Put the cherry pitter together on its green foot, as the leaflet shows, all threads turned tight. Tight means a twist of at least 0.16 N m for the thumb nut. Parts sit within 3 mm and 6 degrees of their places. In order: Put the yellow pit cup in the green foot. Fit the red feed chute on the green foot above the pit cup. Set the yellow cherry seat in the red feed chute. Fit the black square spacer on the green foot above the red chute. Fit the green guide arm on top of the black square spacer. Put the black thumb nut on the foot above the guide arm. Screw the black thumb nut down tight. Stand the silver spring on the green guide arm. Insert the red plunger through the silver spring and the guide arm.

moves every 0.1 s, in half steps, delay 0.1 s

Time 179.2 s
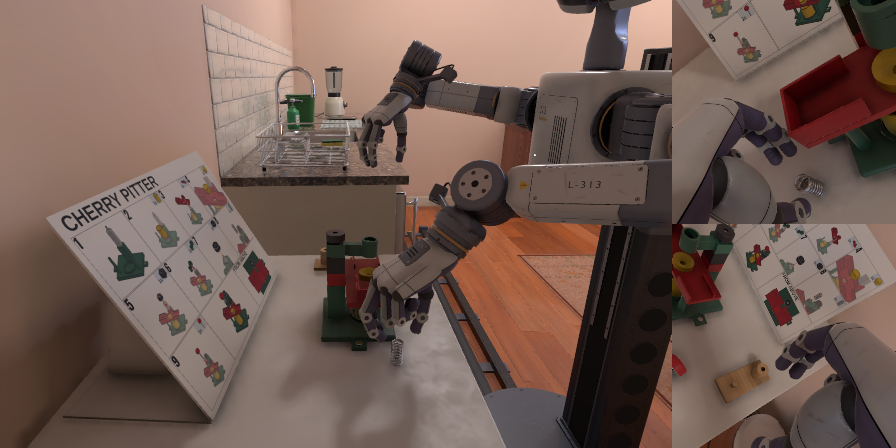C519 R526540477500600500418500443062t515508625i524585626m506586625r490540566l479539559e553508573 L522584381500600500598500520037t515479625i524427626m506426626r490460566l479461560e613521337

L499530502t500496499m500502499
L501518503t500501500m500502500r500500501l500500501
L500508500l500500501
hold
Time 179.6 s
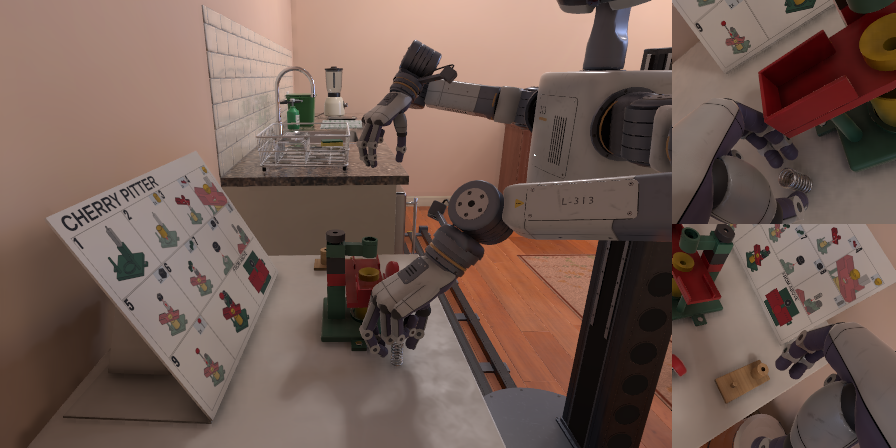C519 R526540477500600500418500443062t515508625i524585626m506586625r490540566l479539559e553508573 L522590382500600500598500520028t515474624i524431626m506430625r490460565l479461559e612522337

hold
hold
Lt500496500i500506500m500504500
hold
Li500506500m500505500
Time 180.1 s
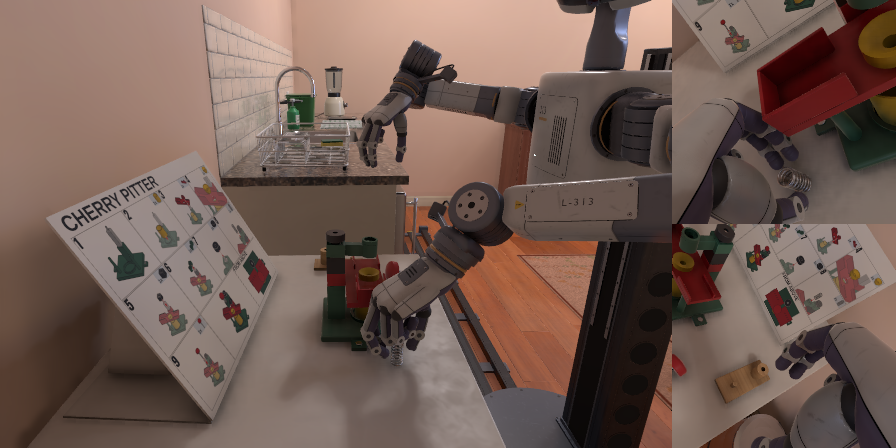C519 R526540477500600500418500443062t515508625i524585626m506586625r490540566l479539559e553508573 L522590381500600500598500520025t515474624i524434626m506432625r490460566l478461560e612522337

Lt500497500i500506500m500505500
Lt500497500i500506500
Lt500497500i500506500m500505500
Lt500496500i500506499m500505500
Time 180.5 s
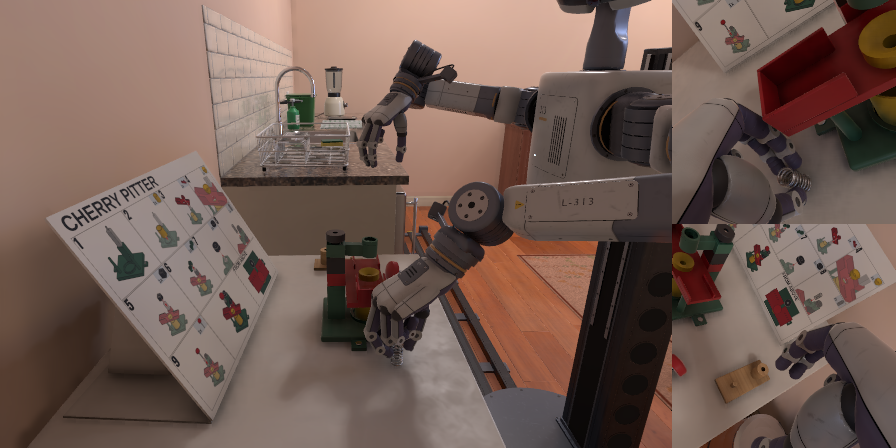C519 R526540477500600500418500443062t515508625i524585626m506586625r490540566l479539559e553508573 L522590381500600500598500520015t515470624i524441626m506438625r490460566l478461560e612522337

Lt500501500i500503499m500505500
Li499501499m500505500
Lt500497500i499502500m500500499
Lt501491498i499503499m500500499r500500498l501500498
